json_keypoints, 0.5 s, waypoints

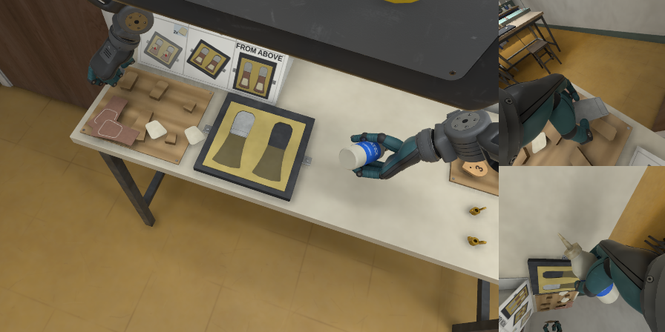R 190 -151 135, 19 95 -24, -46 -13 -88, 12, tips 15 32 123, 21 58 123, 4 60 123, -12 65 121. L 201 459 81, 28 13 -95, 86 -48 19, 27, tips 16 -18 107, 16 -77 108, 6 -44 69, -10 -42 61. Base. Camera -280 -44 793, 45 12 -88, 35 -93 5
{"right": {"points": [166.5, -265.0, 164.1, 197.1, -148.8, 149.2, 182.4, -152.8, 121.5], "thumb": [15.3, 32.3, 122.7], "index": [20.8, 57.9, 123.0], "middle": [4.4, 60.0, 123.3], "ring": [-11.9, 65.1, 121.1]}, "left": {"points": [167.8, 443.7, 195.3, 221.5, 447.9, 85.5, 180.9, 470.5, 76.7], "thumb": [16.4, -17.8, 106.8], "index": [16.0, -76.7, 107.6], "middle": [6.2, -43.6, 68.6], "ring": [-9.8, -41.5, 60.6]}, "base": [0.0, 0.0, 0.000]}

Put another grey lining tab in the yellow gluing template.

{"right": {"points": [166.9, -265.2, 164.8, 194.7, -149.8, 144.7, 185.4, -152.3, 127.2], "thumb": [16.8, 42.8, 120.0], "index": [20.4, 51.2, 121.0], "middle": [4.4, 60.0, 123.2], "ring": [-12.5, 63.1, 120.2]}, "left": {"points": [199.2, 298.0, 205.8, 234.8, 339.4, 96.7, 191.2, 336.6, 90.3], "thumb": [15.5, -19.3, 106.6], "index": [16.2, -73.3, 107.5], "middle": [6.2, -43.6, 68.5], "ring": [-9.7, -41.5, 60.5]}, "base": [0.0, -0.1, 0.000]}
